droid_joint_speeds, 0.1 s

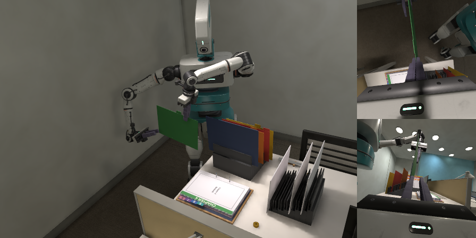R joints 14 71 -84 72 33 103 17, 297 -336 902, 43 80 42, 88 -48 1, 20. L joints 120 -3 -108 73 -45 75 -53, 410 -116 1060, -13 -19 -97, -87 50 2, 1. Torso joints 369. Base. Camera 1846 84 1891, -86 -14 -50, -11 99 -11

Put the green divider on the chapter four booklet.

[-0.02, -0.01, 0.00, -0.11, 0.01, 0.09, 0.03, 0.84, 0.00, 0.00, 0.00, 0.00, 0.00, 0.00, 0.00, 1.00, 0.000, 0.000, 0.000, 0.00]
